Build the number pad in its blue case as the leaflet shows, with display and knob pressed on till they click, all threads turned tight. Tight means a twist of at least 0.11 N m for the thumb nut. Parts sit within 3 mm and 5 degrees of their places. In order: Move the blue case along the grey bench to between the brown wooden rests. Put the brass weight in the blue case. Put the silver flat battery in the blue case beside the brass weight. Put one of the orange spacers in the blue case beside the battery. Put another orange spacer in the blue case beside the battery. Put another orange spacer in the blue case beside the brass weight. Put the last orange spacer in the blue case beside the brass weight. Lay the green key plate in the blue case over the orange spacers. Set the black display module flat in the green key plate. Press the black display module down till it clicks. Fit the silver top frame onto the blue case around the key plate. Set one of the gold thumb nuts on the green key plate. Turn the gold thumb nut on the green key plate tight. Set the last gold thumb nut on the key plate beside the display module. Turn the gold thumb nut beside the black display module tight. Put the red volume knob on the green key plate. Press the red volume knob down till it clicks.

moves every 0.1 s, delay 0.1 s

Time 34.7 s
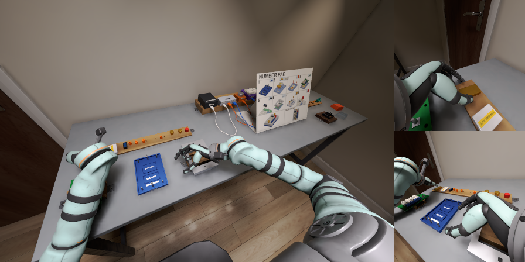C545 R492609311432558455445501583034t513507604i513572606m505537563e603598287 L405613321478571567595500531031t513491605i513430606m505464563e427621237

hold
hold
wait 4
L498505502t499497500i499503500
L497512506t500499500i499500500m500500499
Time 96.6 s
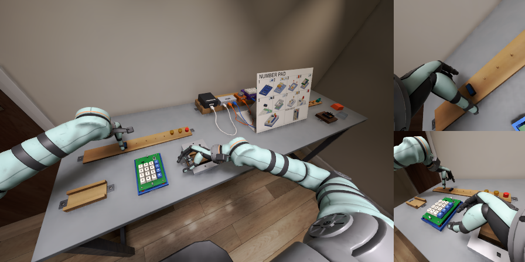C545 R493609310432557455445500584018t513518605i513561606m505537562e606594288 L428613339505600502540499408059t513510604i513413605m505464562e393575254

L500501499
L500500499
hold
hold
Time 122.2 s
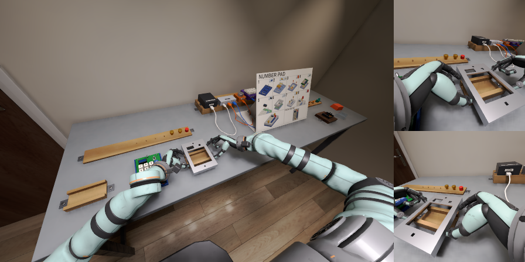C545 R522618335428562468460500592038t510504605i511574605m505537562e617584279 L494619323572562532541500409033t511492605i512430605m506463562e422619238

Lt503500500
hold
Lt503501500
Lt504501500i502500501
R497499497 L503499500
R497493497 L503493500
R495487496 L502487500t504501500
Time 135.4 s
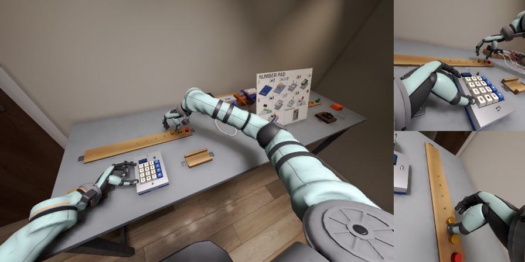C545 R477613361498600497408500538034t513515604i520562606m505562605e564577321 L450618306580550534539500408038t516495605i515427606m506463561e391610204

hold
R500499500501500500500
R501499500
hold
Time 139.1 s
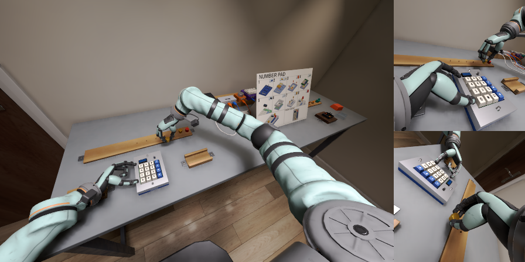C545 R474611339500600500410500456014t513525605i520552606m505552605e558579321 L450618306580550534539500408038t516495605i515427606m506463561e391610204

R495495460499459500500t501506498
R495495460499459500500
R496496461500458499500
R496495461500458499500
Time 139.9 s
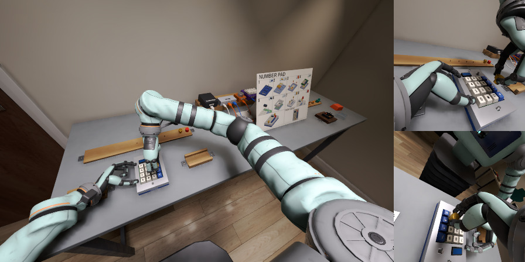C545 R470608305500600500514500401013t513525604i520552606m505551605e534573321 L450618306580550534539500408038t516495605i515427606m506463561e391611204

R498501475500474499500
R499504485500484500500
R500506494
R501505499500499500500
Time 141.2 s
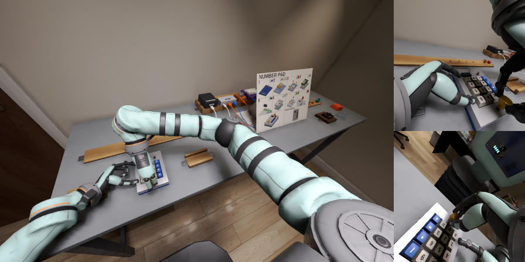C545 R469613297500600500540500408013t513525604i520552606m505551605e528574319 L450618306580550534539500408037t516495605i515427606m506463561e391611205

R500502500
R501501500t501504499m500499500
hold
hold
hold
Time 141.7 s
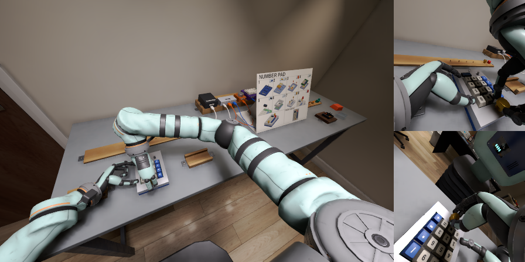C545 R469614297500600500540500408014t513525604i520551606m505552605e528575319 L450618306580550534539500408037t516495605i515427606m506463561e391611205

R501500500500511500500
R501500500500524500500e516515500
R502499500500536500500
R502499501500545500500t501506499m500498499
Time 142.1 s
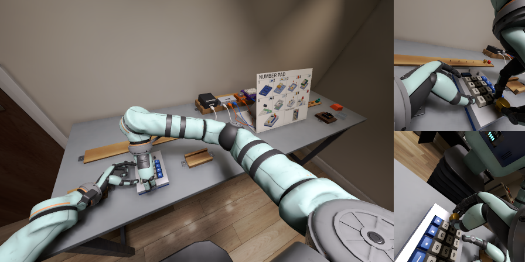C545 R469614297501600500516500401014t513525604i520551606m505552605e531578319 L450618306580549534539500408037t516495605i515427606m506463561e391611205

R501500501500549500500e537522498
R501500500500550500500t502506499
R501499500500550500500
R501499501500550501500e533514494
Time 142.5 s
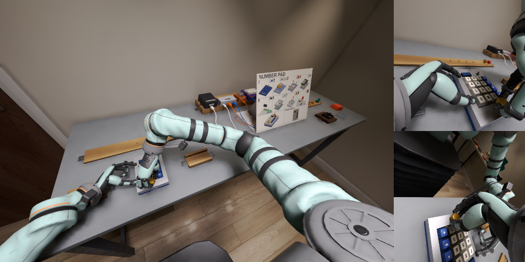C545 R469614297501600500446501416013t512525604i520551606m505552605e547586319 L450618306580550534539500408037t516495605i515427606m506463561e391611205

R501500501500550501500
R501500500500550500500e521507495
R501500500500550500500
R501500500501550500500e503505497
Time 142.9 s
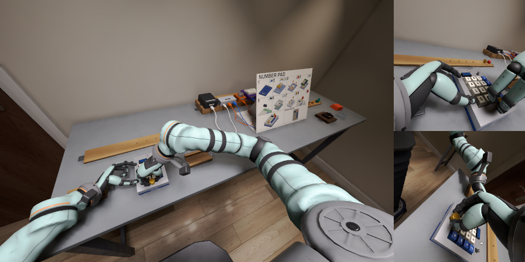C545 R469614298501600500403501476013t513526604i520552606m505552605e558590317 L450618306580550534539500408037t516495605i515427606m506463561e391611205

R501499500501550500500
R501499500500550500500
R501500500500550500500e471500501
R501500500501550500500
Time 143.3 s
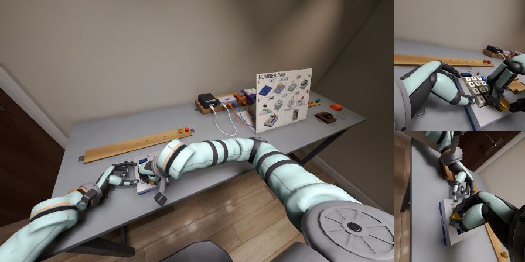C545 R469614298501600499413502549013t513526604i520552606m505552605e555590317 L450618306580550534539500408037t516495605i515427606m506463561e391611205

R501499499501550500500
R500499499501546500500e455453514
R501499500502528500500
R501499501501511499500
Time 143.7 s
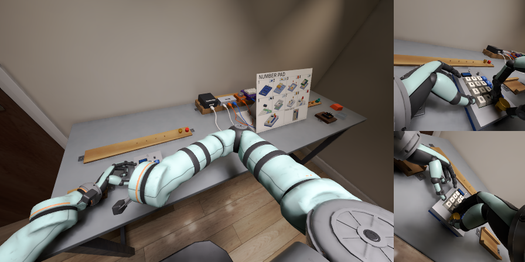C545 R469614298500600500466500594013t513526604i520552606m505552605e536576321 L450618306580549534539500408038t516495605i515427606m506463561e391611205

R501499500500502499500t502504499
hold
R501499500500499500500t501503499i500497499
R501499500500496500500t500501500i500499500m500499500e505501501
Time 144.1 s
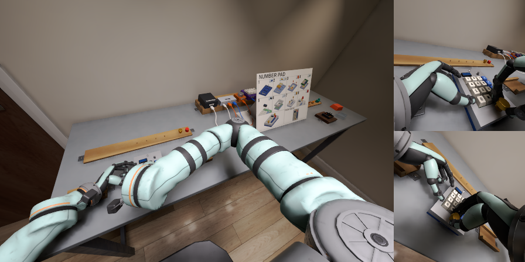C545 R469614298501600500468500595014t513525604i520551606m505552605e535575321 L450618306580550534539500408037t516495605i515427606m506463561e391611205

R502499500500490500500t499500500i500501500m500501500e510502501
R501499500500480500500t500499500i500502500m500502500
R501499500500470500500t500498500i500502500m500503500
R502499500499460500500t500497500i500503500m500503500
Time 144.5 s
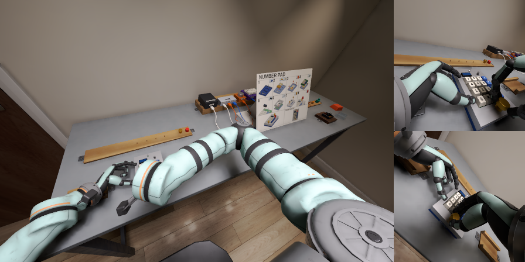C545 R469614298501600500447501585016t513524605i520553606m505553605e539578321 L450618306580549534539500408037t516495605i515427606m506463561e391611205

R502500500499452500500i500503500m500503500
R501499500500448501500
R500498500500447502500i500503500
R500499500499447501500
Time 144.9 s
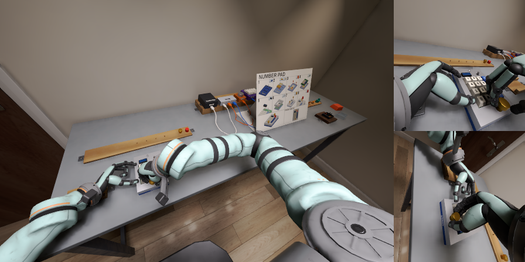C545 R469614297502600500404502529022t513522605i520556606m505556605e556586319 L450618306580550534539500408037t516495605i515427606m506463561e391611205

R501499500499447500500i500501500
R500498500499447501500
R500498500499448501500m500501500e482497503
R500498500499447500500
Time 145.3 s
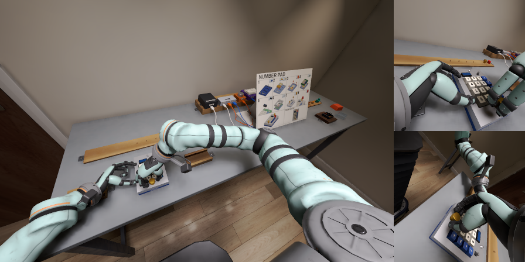C545 R469614298501600500418501443023t513521605i520558606m505557605e557583320 L450618306580550534539500408037t516495605i515427606m506463561e391611205

R500498500499447500500
R500498500500447500500
R501499499500448500500
R501499499500448500500
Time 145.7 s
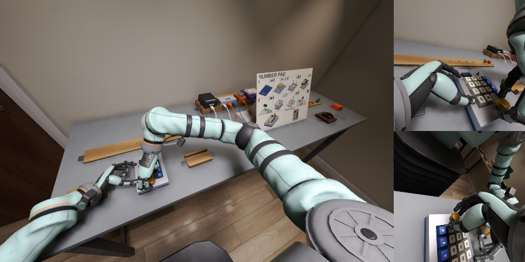C545 R469614298501600500475500403023t513521605i520558606m505557605e545579321 L450618306580550534539500408038t516495605i515427606m506463561e391611205

R501499500500451500500
R500498500500469500500
hold
R502499500501499500500
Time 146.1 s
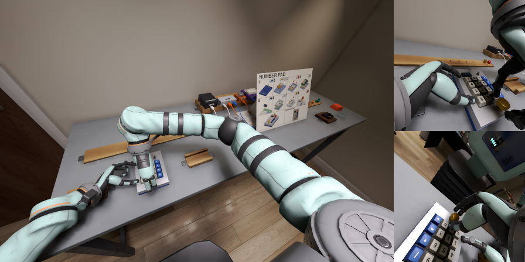C545 R469613297500600499531499405023t513521605i520558606m505557605e531573320 L451618306580549534539500408038t516495605i515427606m506463561e391611205

hold
Rt500503500i500495499m500498500
R501499500500501500500t500506500i500494499m500496500
R501499500500502500500
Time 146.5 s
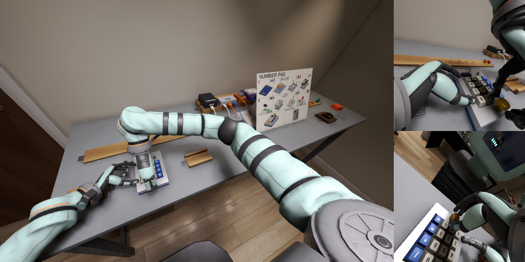C545 R469614298500600500531500405021t513522605i520555606m505557605e530572320 L450618306580550534539500408038t516495605i515427606m506463561e391611205

R501499500500503500500t500502500i499499500
R501499499500505500500t500504499i499499500
R501499499500513500500t501508497i499496499m500498499e509509500
R501499500500524500500t501512496i499494498m500496498
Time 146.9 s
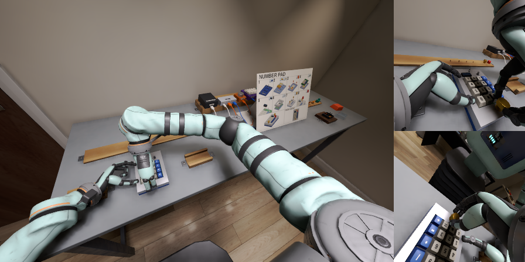C545 R469614297501600500520500402015t513525605i520552605m505553605e533574321 L450618306580549534539500408038t516495605i515427606m506463561e391611204

R501499500500537500500
R501499499500547500500t501510497i499495499
R501499499500551500500t501508498i499496499m500498500
R501499500500552500500t502510497i499495499m500497499e539512498
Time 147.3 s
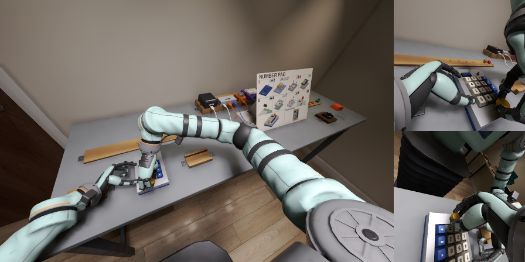C545 R469614297501600500455501410013t512526604i520552605m505553604e547580321 L450618306580550534539500408038t516495605i515427606m506463561e391610204

R501499500500552500500t502511497
R501499500500552501500t503512497m500496499e529504497
R501499500501552501500i499494498
R500499500500552500500e510502498
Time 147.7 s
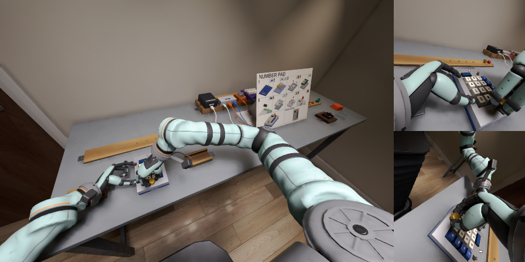C545 R469614297501600500408501460013t512527604i520552605m505553605e558582320 L450618306580550534539500408037t516495605i515427606m506463561e391610205

R500499500500552500500t502510497m500495498
R500499500500552500500
R500499500501552500500
R500499500501553499500e461498502
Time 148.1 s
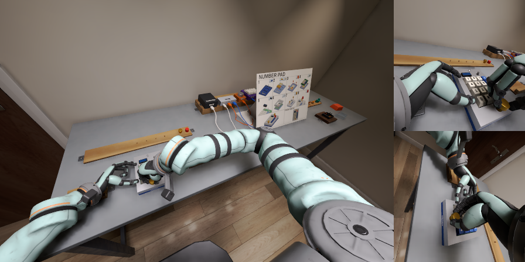C545 R469614297501600499407501537013t512527604i520552605m505553605e558582321 L450618306580550534539500408037t516495605i515427606m506463561e391610205

R500499500501553499500
R500499501501549499500
R500499501502530499500
R501498501502510499500
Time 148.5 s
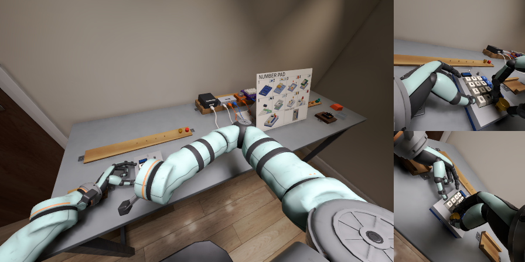C545 R469614298500600500458500591013t512527604i520552605m505552604e538575322 L450618306580549534539500408037t516495605i515427606m506463561e391611205

Rt503511496
R501499501500500500500
hold
hold
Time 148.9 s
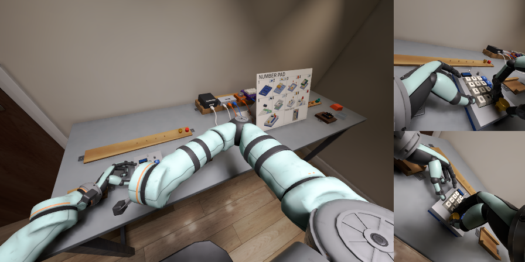C545 R469614298500600500459500591013t513526604i520552605m505552604e537574322 L450618306580550534539500408037t516495605i515427606m506463561e391611205

R501499500500496499500t502509498i499496499m500498499
R501499500500490500500t500503500i500499500m500499500
R501499500500480500500t500499500i500501500m500501500
R501499500499470500500t500499500i500501500m500502500
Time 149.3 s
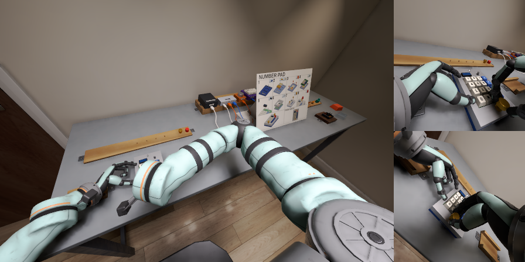C545 R469614298500600500449500586014t513525605i520552605m505552605e539576322 L450618306580549534539500408037t516495605i515427606m506463561e391611205

R501499500499461500500t500498500i500502500m500502500
R501499500500453500500t500498500i500502500m500503500
R501499500500449501500m500502500
R501499500499449501500i500502500
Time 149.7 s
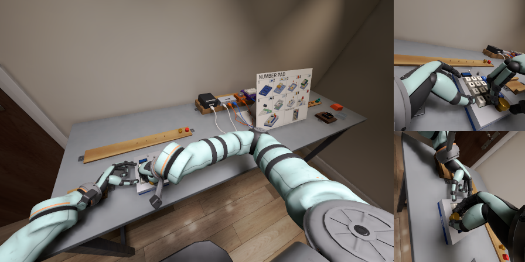C545 R469614298502600500405501531019t513523604i520555605m505555605e557583320 L450618306580550534539500408037t516495605i515427606m506463561e391611205

R501499500499449501500t499499500m500501500e514498499
R501498500499449501500
R500498500499449501500i500501500e490498502
R500499500500449500500t500499500m500501501
